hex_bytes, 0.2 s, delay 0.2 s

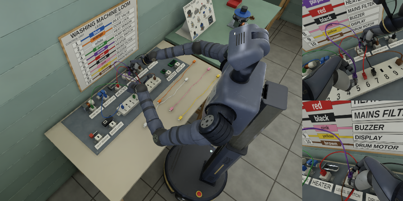R -126 1117 1052, -44 77 -47, -74 0 68, 4, tips 15 34 124, 16 62 126, 7 45 63, -11 43 56, -22 41 51. L -66 1110 884, 21 93 30, 79 2 -61, 5, tips 15 -33 124, 15 -61 125, 7 -45 63, -10 -43 56, -22 -42 51. Base. Camera 1194, 2 81 58, 100 -3 0

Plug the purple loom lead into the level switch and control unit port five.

7F0808827800800800FFF8008008008008008008008008008008008008008008007F5808821800800800FFF800800800800800800800800800800800800800800800800800800
